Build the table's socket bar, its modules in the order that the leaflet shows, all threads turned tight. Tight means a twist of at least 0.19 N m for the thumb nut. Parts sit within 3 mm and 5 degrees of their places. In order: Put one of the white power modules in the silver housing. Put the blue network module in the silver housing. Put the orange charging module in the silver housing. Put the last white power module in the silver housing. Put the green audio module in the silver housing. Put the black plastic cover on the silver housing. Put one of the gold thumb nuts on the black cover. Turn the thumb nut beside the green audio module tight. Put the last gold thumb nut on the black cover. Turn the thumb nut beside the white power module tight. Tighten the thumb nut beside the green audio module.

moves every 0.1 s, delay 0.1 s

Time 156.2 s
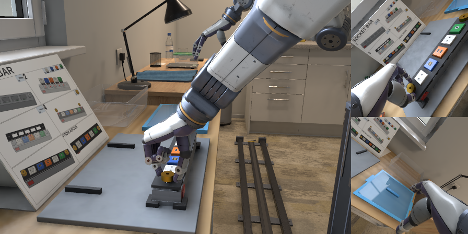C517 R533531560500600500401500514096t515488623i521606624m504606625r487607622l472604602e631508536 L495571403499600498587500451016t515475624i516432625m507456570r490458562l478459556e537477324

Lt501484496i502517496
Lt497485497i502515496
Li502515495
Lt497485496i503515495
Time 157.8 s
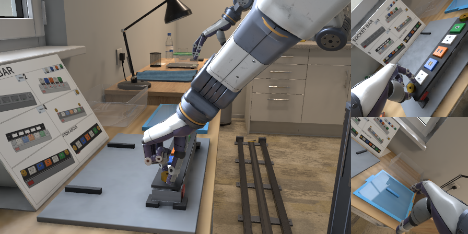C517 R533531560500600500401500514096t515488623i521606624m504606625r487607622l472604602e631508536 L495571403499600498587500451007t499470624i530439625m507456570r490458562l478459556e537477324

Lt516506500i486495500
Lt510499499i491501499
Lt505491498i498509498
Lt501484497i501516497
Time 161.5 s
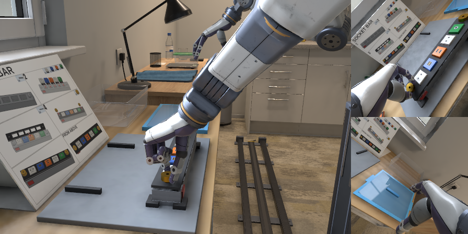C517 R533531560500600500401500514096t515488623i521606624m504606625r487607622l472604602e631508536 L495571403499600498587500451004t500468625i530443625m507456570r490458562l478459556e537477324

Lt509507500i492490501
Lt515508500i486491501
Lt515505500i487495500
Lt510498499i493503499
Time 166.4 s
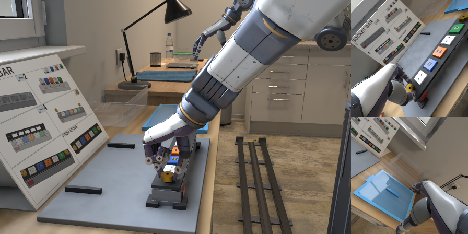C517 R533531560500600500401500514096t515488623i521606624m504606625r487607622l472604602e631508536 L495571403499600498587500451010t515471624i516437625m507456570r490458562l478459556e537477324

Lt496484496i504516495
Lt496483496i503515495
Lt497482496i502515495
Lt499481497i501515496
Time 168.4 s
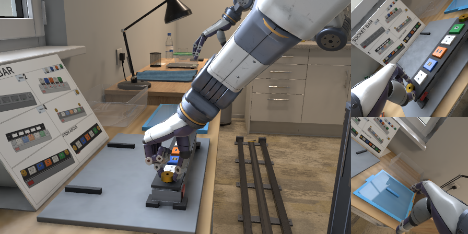C517 R533531560500600500401500514096t515488623i521606624m504606625r487607622l472604602e631508536 L495571403499600498587500451010t515471624i516437625m507456570r490458562l478459556e537478324

Lt496483496i504516495
Lt497482496i503515495
Lt498481497i501515496
Li499514496
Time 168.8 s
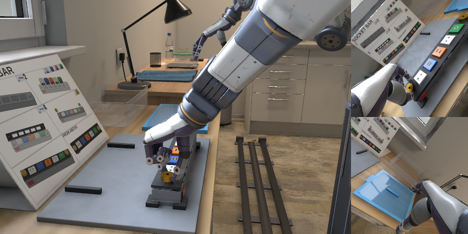C517 R533531560500600500401500514096t515488623i521606624m504606625r487607622l472604602e631508536 L496571403499600498587500451007t509470624i523441625m507456570r490458562l478459556e537478324

Lt495496500i504500501
Lt495498499i505498500
Lt494500499i506496500
Lt497501499i502495500
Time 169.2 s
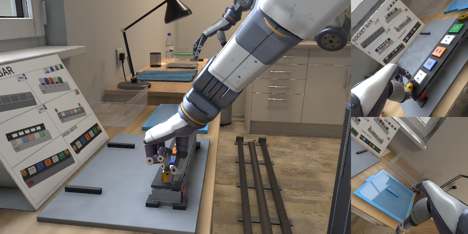C517 R533531560500600500401500514096t515488623i521606624m504606625r487607622l472604602e631508536 L496571403499600498587500451004t502469625i529443625m507456570r490458562l478459556e537477324

Lt504505500i496492501
Lt512507500i490490501
Lt516507500i486492500
Lt512502500i489498500
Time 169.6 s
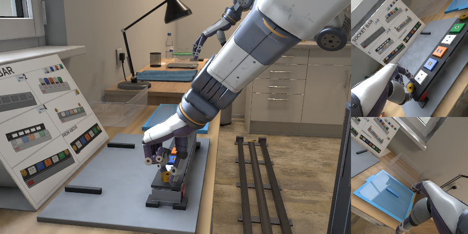C517 R533531560500600500401500514096t515488623i521606624m504606625r487607622l472604602e631508536 L495571403499600498587500451012t504473624i526436626m507456570r490458562l478459556e537477324

Lt507494499i495506499
Lt502486497i500514497
Lt501484496i502517496
Lt497486497
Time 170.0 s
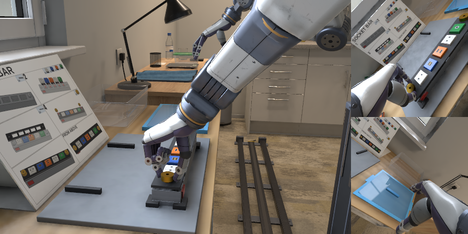C517 R533531560500600500401500514096t515488623i521606624m504606625r487607622l472604602e631508536 L495571403499600498587500451011t516472624i515436625m507456570r490458562l478459556e537477324

Lt497486496i503515495
Lt497485496i504515495
Lt497484496i505515495
Lt497483496i504515495
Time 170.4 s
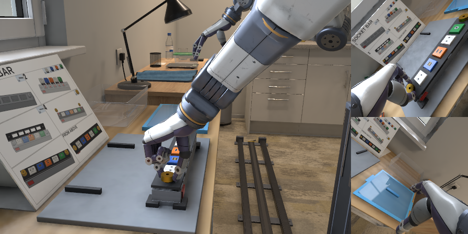C517 R533531560500600500401500514096t515488623i521606624m504606625r487607622l472604602e631508536 L495571403499600498587500451010t514472624i517438625m507456570r490458562l478459556e537478325

Lt497482496i503515495
Lt498482497i501515495
Lt500481497i500515495
Li498514496
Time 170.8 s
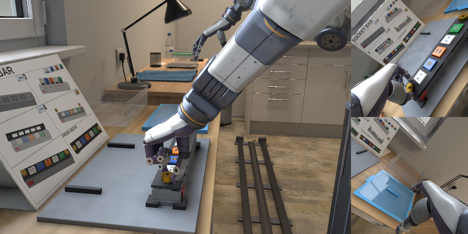C517 R533531560500600500401500514096t515488623i521606624m504606625r487607622l472604602e631508536 L496571403499600498587500451006t507470624i525442625m507456570r490458562l478459556e537478324

Lt495497500i504499501
Lt494500500i505495501
Lt495501499
Lt501504499i499493500
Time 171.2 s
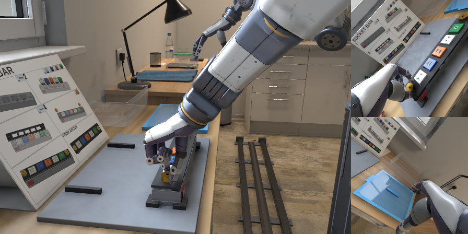C517 R533531560500600500401500514096t515488623i521606624m504606625r487607622l472604602e631508536 L496571403499600498587500451004t501468625i529443625m507456570r490458562l478459556e537477324

Lt509507499i492490500
Lt515508500i487490501
Lt515505500i487495500
Lt509498499i493503499
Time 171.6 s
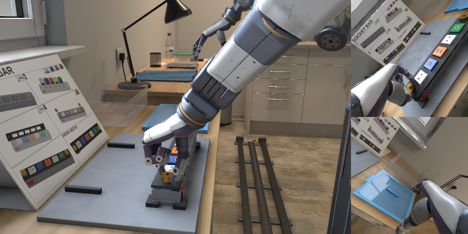C517 R533531560500600500401500514096t515488623i521606624m504606625r487607622l472604602e631508536 L495571403499600498587500451016t511475624i520432626m507456570r490458562l478459556e537477324

Lt504489498i499511498
Lt501484497i502516497
Lt497485497i502516496
hold
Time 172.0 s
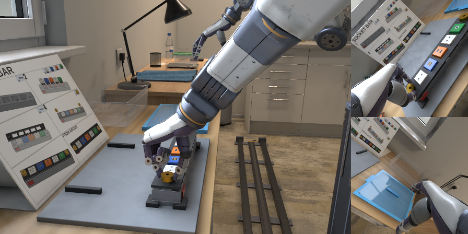C517 R533531560500600500401500514096t515488623i521606624m504606625r487607622l472604602e631508536 L495571403499600498587500451011t517472624i516436625m507456570r490458562l478459556e537477324

L500501499t497486496i503515495
Lt497485496i504515495
Lt497484496i505515495
Lt497483496i504516495
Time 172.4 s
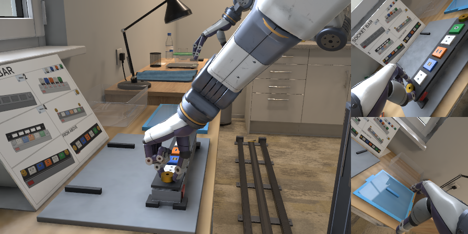C517 R533531560500600500401500514096t515488623i521606624m504606625r487607622l472604602e631508536 L496571403499600498587500451009t513471624i519438625m507456570r490458562l478459556e537478324

Lt497482497
Lt499482497i500515495
Lt501482497i499514496
Lt495496500i504500501
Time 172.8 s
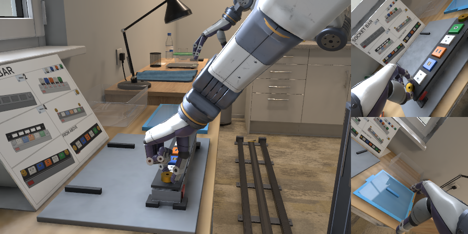C517 R533531560500600500401500514096t515488623i521606624m504606625r487607622l472604602e631508536 L496571403499600498587500451005t506469625i525443625m507456570r490458562l478459556e537478324

Lt494499500i505497501
Lt494500499i505495500
Lt499503499i502494500
Lt506506499i495491500
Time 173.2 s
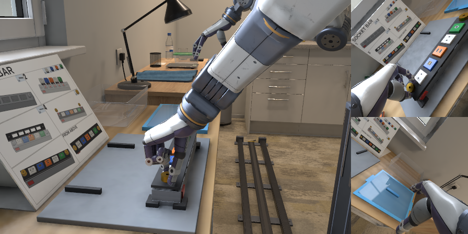C517 R533531560500600500401500514096t515488623i521606624m504606625r487607622l472604602e631508536 L495571403499600498587500451003t499468624i530443624m507456570r490458562l478459556e537477324

Lt513508500i488489501
Lt516506500i486492501
Lt511501500i490499500
Lt506493499i497508499
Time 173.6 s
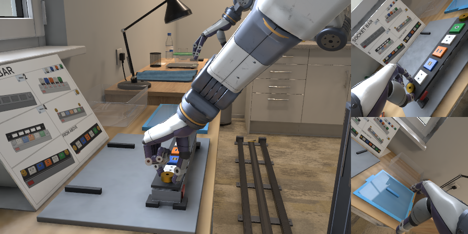C517 R533531560500600500401500514096t515488623i521606624m504606625r487607622l472604602e631508536 L495571403499600498587500451016t511475624i519432625m507456570r490458562l478459556e537478324

Lt502486497i501515497
Lt501484496i502517496
Lt497486497
Li503515495
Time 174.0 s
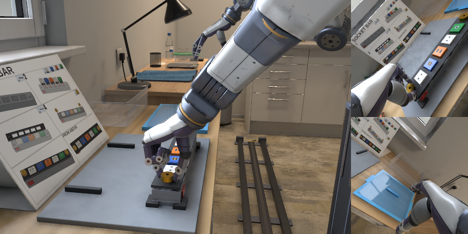C517 R533531560500600500401500514096t515488623i521606624m504606625r487607622l472604602e631508536 L495571403499600498587500451010t517471624i516436625m507456570r490458562l478459556e537478324

Lt497485496i504515495
Lt496484496i504516495
Lt496483496i503515495
Lt497482496i502516495
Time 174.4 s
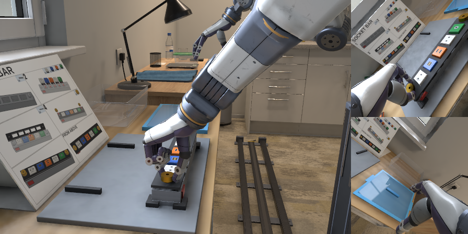C517 R533531560500600500401500514096t515488623i521606624m504606625r487607622l472604602e631508536 L496571403499600498587500451008t512471624i520439625m507456570r490458562l478459556e537478325

Li502516495
Lt500481497
Li498514496
Lt494498500i503497501
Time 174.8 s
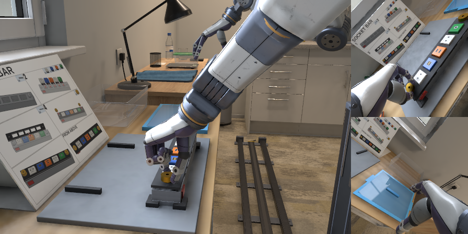C517 R533531560500600500401500514096t515488623i521606624m504606625r487607622l472604602e631508536 L496571403499600498587500451003t506468624i527445624m507456570r490458562l478459556e537478324

Lt494501500i505494501
Lt496502499i504493500
Lt503505499i498492500
Lt510508500i491490501
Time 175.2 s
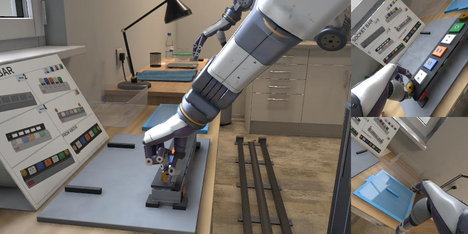C517 R533531560500600500401500514096t515488623i521606624m504606625r487607622l472604602e631508536 L495571403499600498587500451004t499468625i530443624m507456570r490458562l478459556e537477324

Lt515508500i486491501
Lt513503500i488497500
Lt508496499i494504499
Lt504488498i500512498
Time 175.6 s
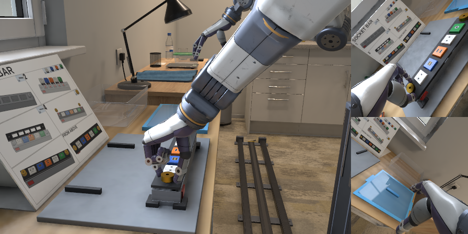C517 R533531560500600500401500514096t515488623i521606624m504606625r487607622l472604602e631508536 L495571403499600498587500451017t514476624i517432625m507456570r490458562l478459556e537478324

Lt501484496i502517496
Lt497486497i502516496
hold
Lt497485496i504516495
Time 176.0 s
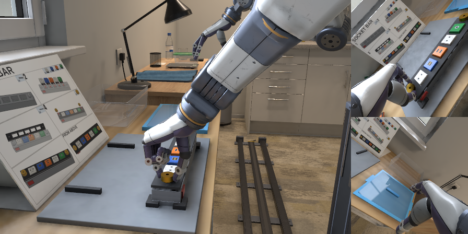C517 R533531560500600500401500514096t515488623i521606624m504606625r487607622l472604602e631508536 L495571403499600498587500451010t516471624i515436625m507456570r490458562l478459556e537478324

Lt497484496
Lt497483496i505516495
Li504517495
Lt499482497
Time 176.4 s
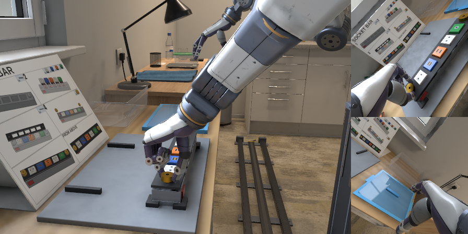C517 R533531560500600500401500514096t515488623i521606624m504606625r487607622l472604602e631508536 L495571403499600498587500451009t510471624i521438625m507456570r490458562l478459556e537477324

Lt501481497i500516495
Lt503481497i498515495
Lt496497500i503501500
Lt496500500i505498500
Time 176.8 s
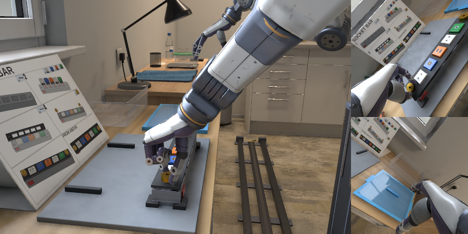C517 R533531560500600500401500514096t515488623i521606624m504606625r487607622l472604602e631508536 L496571403499600498587500451003t502467625i528443625m507456570r490458562l478459556e537477324

Lt496501499i504496500
Lt501503499i500494500
Lt508507500i494491501
Lt515508500i488490501
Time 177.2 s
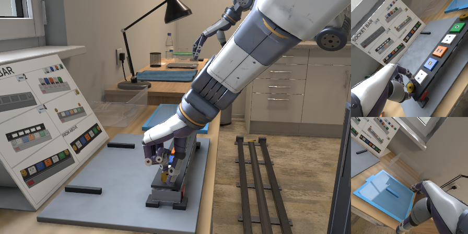C517 R533531560500600500401500514096t515488623i521606624m504606625r487607622l472604602e631508536 L495571403499600498587500451006t500469624i529440625m507456570r490458562l478459556e537477324

Lt515506500i486494500
Lt510499499i491501499
Lt504491498i497510498
Lt502485497i502516497
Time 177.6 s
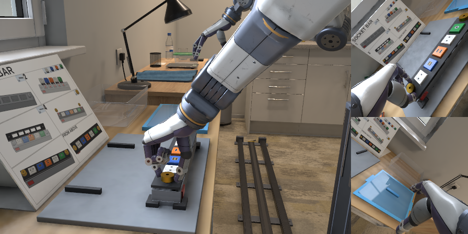C517 R533531560500600500401500514096t515488623i521606624m504606625r487607622l472604602e631508536 L495571403499600498587500451016t516475624i515433625m507456570r490458562l478459556e537478324

Lt498485497i503516496
Lt497486497
Lt497486497
Lt497485496i503515495
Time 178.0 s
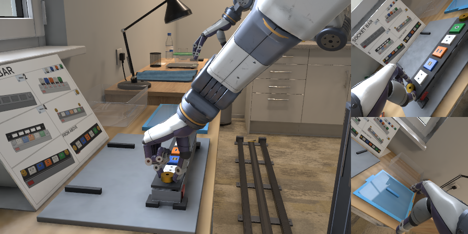C517 R533531560500600500401500514096t515488623i521606624m504606625r487607622l472604602e631508536 L495571403499600498587500451010t514472624i516437625m507456570r490458562l478459556e537478324

Lt497484496i504516495
Lt497482496i504516495
Lt499481497i503516495
Lt500481497i501516495
